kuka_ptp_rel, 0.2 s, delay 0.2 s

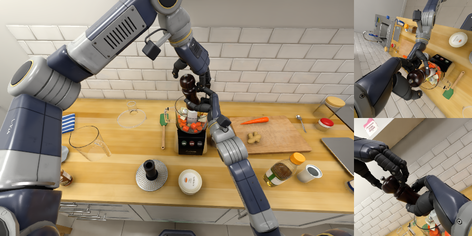R joints 40 15 -61 116 -7 -25 90, 541 -36 333, 59 81 -7, 78 -53 34, 35, tips 14 21 124, 23 71 125, 6 71 125, -10 43 56, -22 42 51. L joints 12 105 -64 69 96 -91 -53, 525 -17 406, 45 18 -87, 24 92 31, 63, tips 15 -8 124, 24 -86 125, 6 -86 125, -10 -41 66, -22 -39 59. Torso joints 695. Base. Head 2 46. Camera 115 2 657, 69 2 -72, 4 -100 0

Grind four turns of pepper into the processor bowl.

R: PTP_REL {A1 0.03, A2 -0.08, A3 -0.04, A4 -0.01, A5 -0.03, A6 0.06, A7 -0.05}
R: GRIP(20.2)
L: PTP_REL {A1 0.82, A2 1.29, A3 -1.76, A4 0.53, A5 -2.36, A6 0.79, A7 24.83}
